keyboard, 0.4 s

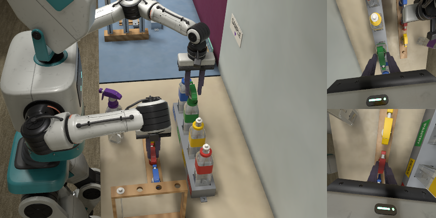R -19 1181 997, 0 100 0, 99 0 12, 20. L 133 977 1142, 0 100 0, -100 0 -10, 36. Base. Camera 1241, 1 68 73, 100 -2 0

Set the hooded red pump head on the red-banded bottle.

R> d2 r28 s1 x10 L> r23 x4
